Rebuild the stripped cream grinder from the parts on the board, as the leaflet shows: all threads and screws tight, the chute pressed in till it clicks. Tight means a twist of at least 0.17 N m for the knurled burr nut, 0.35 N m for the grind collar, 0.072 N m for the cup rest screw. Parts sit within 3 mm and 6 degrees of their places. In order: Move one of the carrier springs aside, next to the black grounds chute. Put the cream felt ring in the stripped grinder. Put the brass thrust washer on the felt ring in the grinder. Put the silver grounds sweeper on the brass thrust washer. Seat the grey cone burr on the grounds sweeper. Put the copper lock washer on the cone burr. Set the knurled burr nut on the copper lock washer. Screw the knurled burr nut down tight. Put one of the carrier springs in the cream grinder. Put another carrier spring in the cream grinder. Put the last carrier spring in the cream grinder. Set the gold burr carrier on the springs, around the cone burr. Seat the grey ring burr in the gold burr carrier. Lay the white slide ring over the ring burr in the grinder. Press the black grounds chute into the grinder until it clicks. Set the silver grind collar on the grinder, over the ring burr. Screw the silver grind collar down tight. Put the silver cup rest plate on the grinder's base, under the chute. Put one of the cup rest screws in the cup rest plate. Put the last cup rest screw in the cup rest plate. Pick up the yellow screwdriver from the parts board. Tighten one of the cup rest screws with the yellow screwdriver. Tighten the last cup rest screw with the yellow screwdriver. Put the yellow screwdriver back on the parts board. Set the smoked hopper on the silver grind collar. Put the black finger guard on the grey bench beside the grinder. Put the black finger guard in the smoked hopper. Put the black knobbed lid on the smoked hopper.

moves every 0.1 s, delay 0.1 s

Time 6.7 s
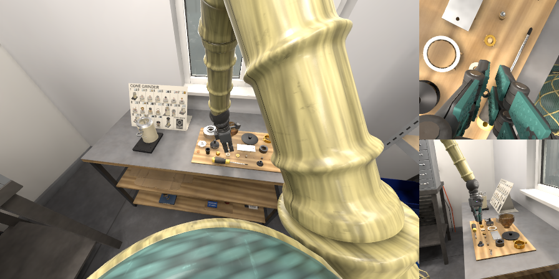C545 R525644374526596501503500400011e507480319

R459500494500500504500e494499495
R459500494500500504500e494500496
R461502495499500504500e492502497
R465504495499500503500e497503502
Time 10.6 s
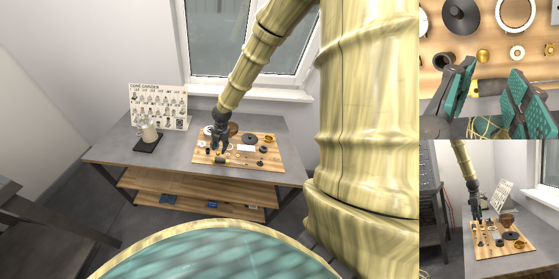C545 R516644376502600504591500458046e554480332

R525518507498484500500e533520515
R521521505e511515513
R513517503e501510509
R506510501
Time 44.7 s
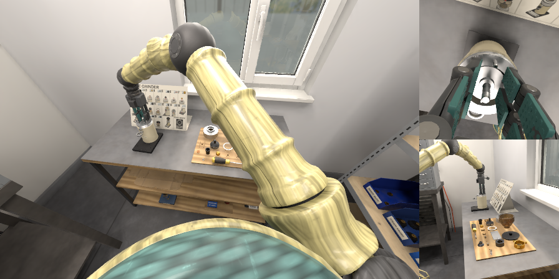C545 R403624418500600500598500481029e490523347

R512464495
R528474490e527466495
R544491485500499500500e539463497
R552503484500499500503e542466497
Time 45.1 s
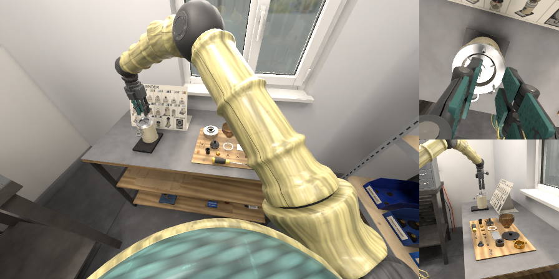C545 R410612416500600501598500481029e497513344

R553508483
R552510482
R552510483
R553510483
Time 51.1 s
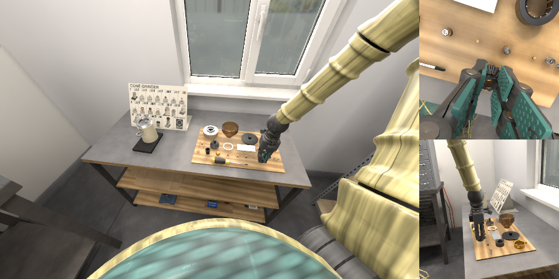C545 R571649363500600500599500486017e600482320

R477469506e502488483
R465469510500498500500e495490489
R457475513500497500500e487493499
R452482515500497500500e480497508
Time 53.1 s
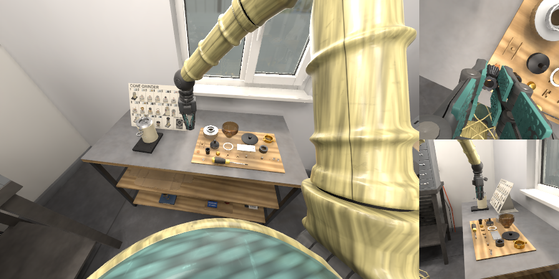C545 R472617394501600500600499508017e549484336

R450488515500497500500e470514511
R450489515500496501500e469514509
R450489515501496501500e467515508
R449490515501497500500e466518508
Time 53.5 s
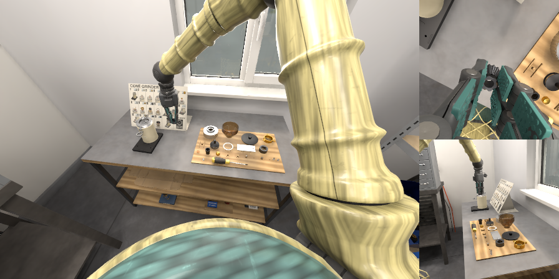C545 R451612401501600499599500513017e535490340

R449492515501497500500
R449494515500497501500
R449495516500497501500
R448496516501497501500
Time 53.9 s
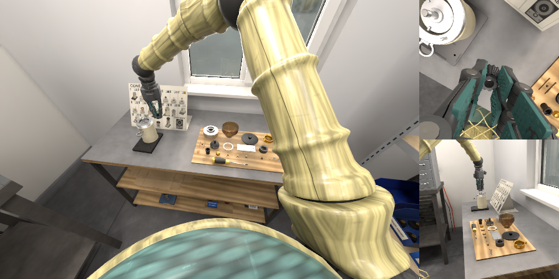C545 R428609408501600499598499518017e519498344

R449499515501497500500
R455504513501497500500e463533505
R462508511501497501500e470532506
R476511508
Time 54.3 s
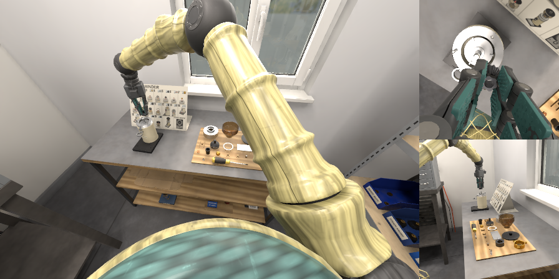C545 R406610414501600499597500523017e498516347

R490512504
R498507501501500500500
hold
R500500500
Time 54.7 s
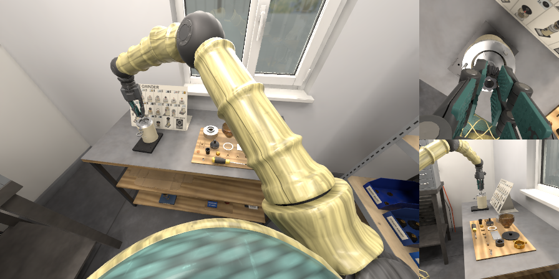C545 R403613415500600500597500523017e495519347

hold
hold
R500501500
R500502500
R500503499
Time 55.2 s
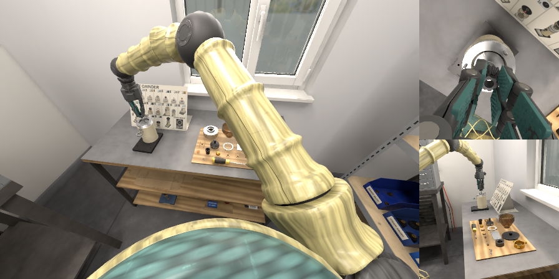C545 R403613416500600500597500523017e495520347

R500503499501501501500
R500503500501508501500
R500502500500515500500
R499502500500518500500
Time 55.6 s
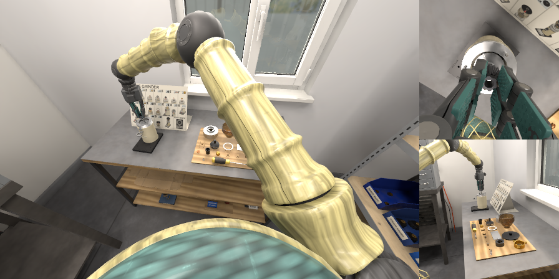C545 R403615415500600501598500519017e495519347

R499502500500518500500
R500501500500518500500
R500502500500517500500
R500505499500511500500
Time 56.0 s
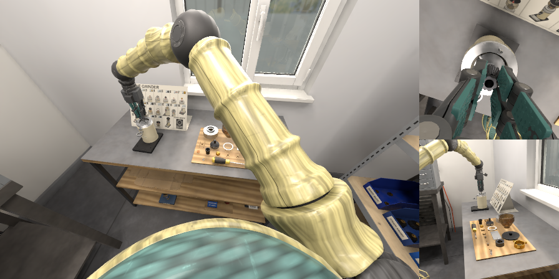C545 R403616416500600501600500491017e492518345

R500508499
R500510500e501505503
R500511500e501506504
R500510500e500505503
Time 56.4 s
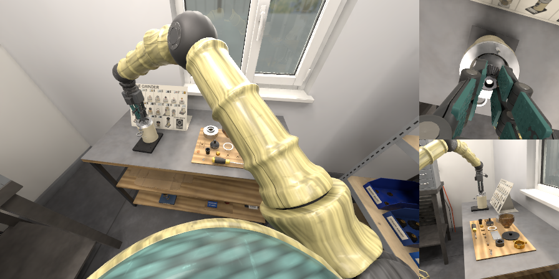C545 R403620415500600501598500482017e491520345

R500509500
R500505500
hold
hold
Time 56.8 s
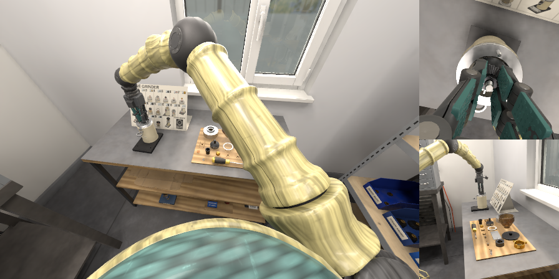C545 R403623415500600501598500482017e491521346

R500499500501500500510
R500499500500500500507
R500499499500500500500
hold
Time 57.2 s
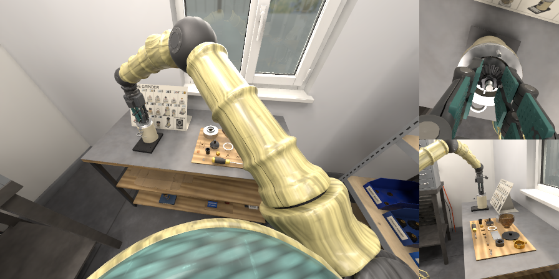C545 R403623416500600501598500482024e491521346

R500499500
R500494500
R501487499
R506477497
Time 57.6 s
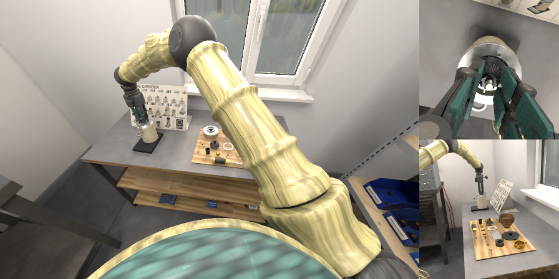C545 R403621415500600501598500482024e491520345

R514472494500500500504
R529486489
R541505486500499500506e534473500
R546517484499499500500
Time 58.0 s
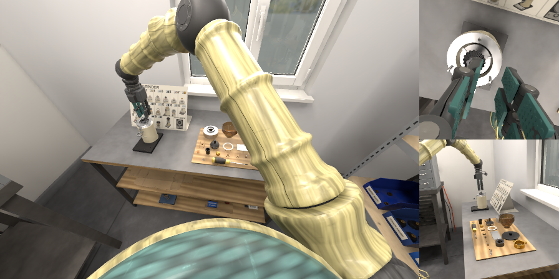C545 R414615411500600502598500482031e501508343

R546520484499499500503
R545520483
R544520483499499499503
R545520484e528488501
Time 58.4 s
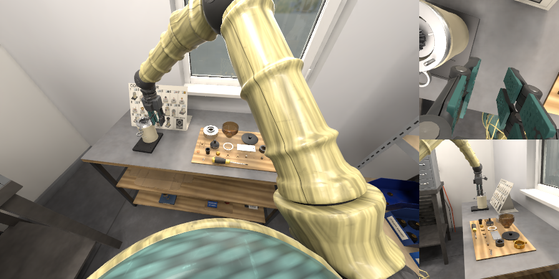C545 R431623405500600501599500483036e511501343

R545521484e529489502
R545521484499499500503
R545521483499499500505
R544521483
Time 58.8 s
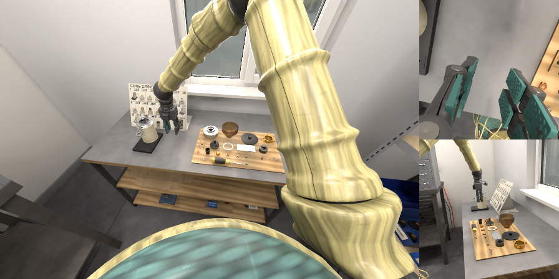C545 R454633396500600500599500485042e526495343

R545520484500499500503
R544521484e522495500
R543521484e520497501
R539521486e515499502
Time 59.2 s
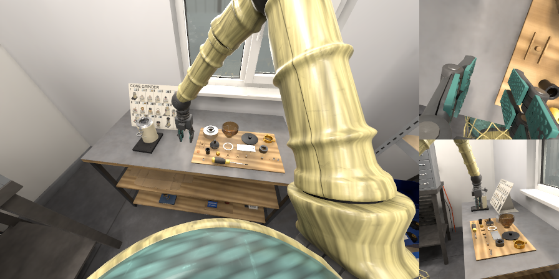C545 R473643389499600501599501486045e535492343

R532519488e511500502
R523515491
R514510495
R506504498
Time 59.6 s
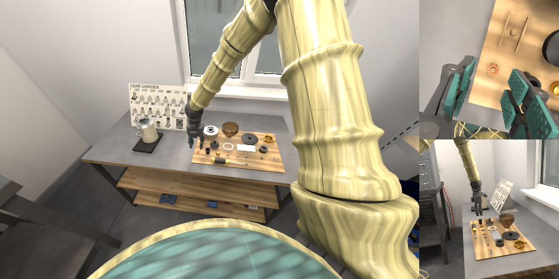C545 R483649386499600500599501486045e539492343

R501501499
hold
hold
R500505500500500499496
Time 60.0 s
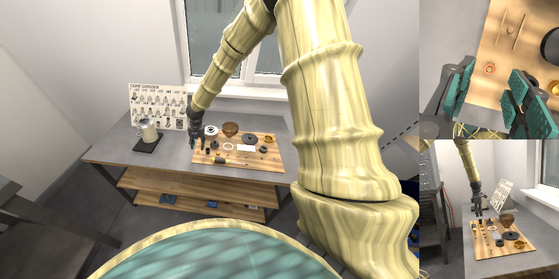C545 R484650385499600500599501486045e539492343

R500511500500500500486
R500518501
R500521501500500500500
R500520500
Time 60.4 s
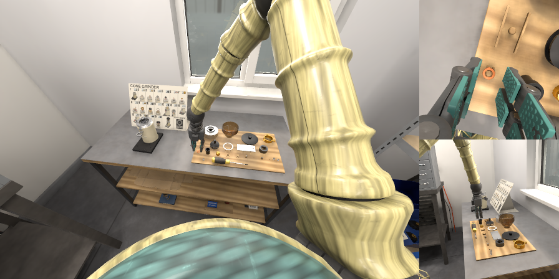C545 R484655385500600500599500486031e537495345

R499514500
R499508500
R500504500
hold
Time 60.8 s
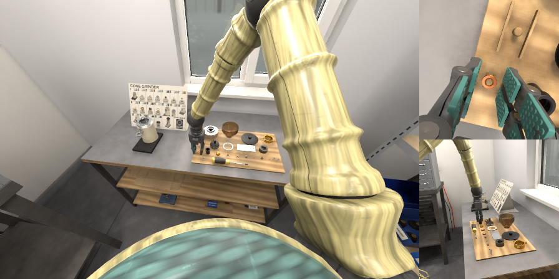C545 R484661386500600500599500486031e533499348

R500501499
R500500499500500500481
hold
hold
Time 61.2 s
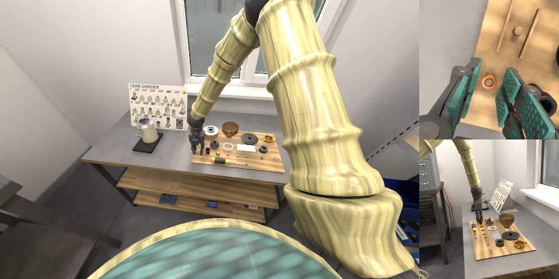C545 R484661385500600500599500486017e533499348

hold
R500499500
R500496500
R500493500
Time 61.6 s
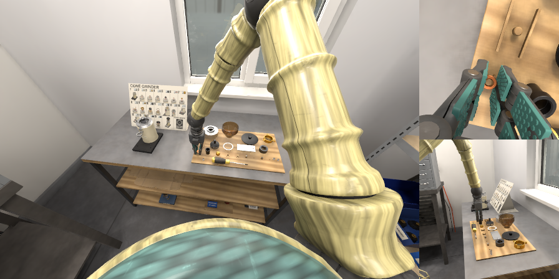C545 R484661385500600500599500486015e533499348

R500488500
R500484500e511492495
R500486500
R500490500
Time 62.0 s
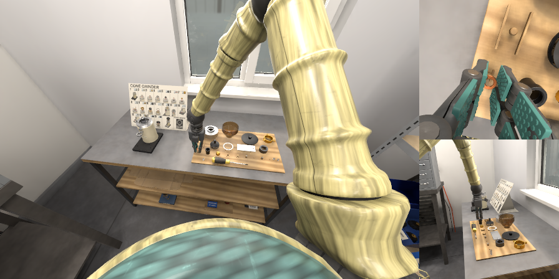C545 R484655386500600500599500486015e536496346

R499495500
hold
hold
hold
R497495501
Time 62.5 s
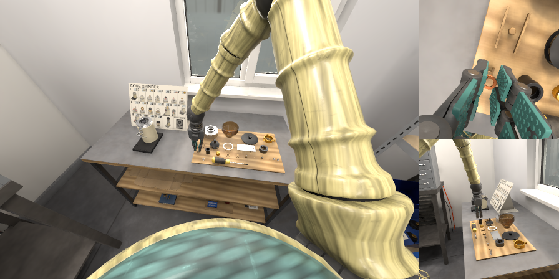C545 R484654385500600500599500486015e537495345

R492488502
R485479505500499500500
R477473508
R469469511500497500500
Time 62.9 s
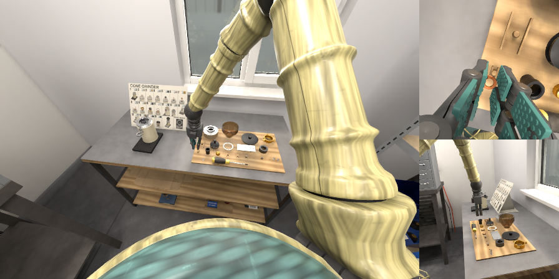C545 R481649387500600500599500486015e537493344

R463468513500494499500e495499499
R460470514500493499500
R460472514500494500500
R459471514500494500500
